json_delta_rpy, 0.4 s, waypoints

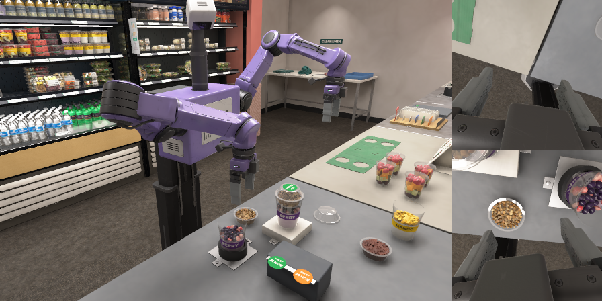R 369 -195 135, 0 -1 -100, 15 -99 1, 94. L 480 280 291, 0 0 -100, 0 -100 0, 94. Base. Camera 797 -885 589, -54 76 -36, 82 58 -1

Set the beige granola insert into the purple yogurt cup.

{"right": {"position": {"x": -14.8, "y": 43.5, "z": -56.7}, "rotation": {"roll": 0.8, "pitch": 0.2, "yaw": 8.2}}, "left": {"position": {"x": 0.1, "y": 0.1, "z": 0.3}}}
